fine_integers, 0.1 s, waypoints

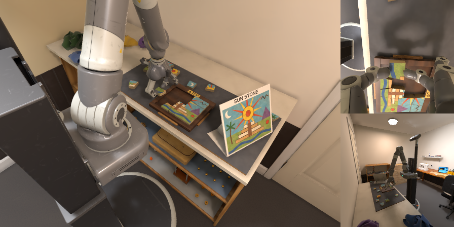R 426 194 876, 5 2 -100, 98 18 5, 30, tips 0 -28 158, 30 102 174, 0 25 160, -30 100 174. Base. Camera -64 -411 1570, 46 49 -74, 75 -66 3
42630,19447,87585,19885,23932,717,2980,0,-2834,15800,3034,10180,17408,0,2476,16032,-3034,10032,17443,0,0,0

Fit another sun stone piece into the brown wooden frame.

40688,16492,87085,19820,24023,556,1513,0,-2541,15653,3034,10831,16945,0,1915,15762,-3034,9996,17463,3,1,-4
